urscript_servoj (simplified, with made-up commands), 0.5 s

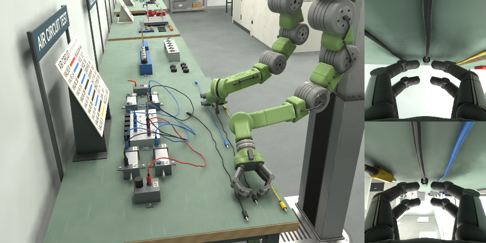R joints -25 -27 61 52 5 -142 74, 391 -255 24, -4 -82 -58, 100 -4 0, 19, tips 19 -17 130, 18 18 131, -18 18 131, -18 -18 131. L joints 18 -24 50 64 -27 -88 14, 419 507 24, 3 81 -58, -100 4 0, 20, tips 18 18 130, 18 -18 130, -18 -18 131, -18 18 130. Torso joints 757. Base. Camera 727 1345 709, -10 -89 -44, -99 13 -4
right: servoj([-0.4304, -0.4671, 1.0634, 0.9157, 0.0815, -2.4726, 1.3000])
right: rq_move(216)
right: set_thumb([0.019, -0.017, 0.130])
right: set_index([0.018, 0.018, 0.131])
right: set_middle([-0.018, 0.018, 0.131])
right: set_ring([-0.018, -0.018, 0.131])
left: servoj([0.3069, -0.4143, 0.8775, 1.1141, -0.4717, -1.5381, 0.2440])
left: rq_move(214)
left: set_thumb([0.018, 0.018, 0.130])
left: set_index([0.018, -0.018, 0.130])
left: set_middle([-0.018, -0.018, 0.131])
left: set_ring([-0.018, 0.018, 0.130])
set_torso([0.757])
set_base([0.000, 0.000, 0.0000])

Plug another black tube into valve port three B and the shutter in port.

right: servoj([-0.4304, -0.4495, 1.0411, 0.8981, 0.0716, -2.4491, 1.3032])
right: rq_move(242)
right: set_thumb([0.019, -0.013, 0.130])
right: set_index([0.018, 0.012, 0.131])
right: set_middle([-0.018, 0.008, 0.131])
right: set_ring([-0.018, -0.008, 0.131])
left: servoj([0.3038, -0.4039, 0.8558, 1.0972, -0.4935, -1.5181, 0.2632])
left: rq_move(242)
left: set_thumb([0.018, 0.012, 0.130])
left: set_index([0.018, -0.012, 0.131])
left: set_middle([-0.018, -0.008, 0.131])
left: set_ring([-0.018, 0.009, 0.131])
set_base([0.000, 0.000, -0.0003])
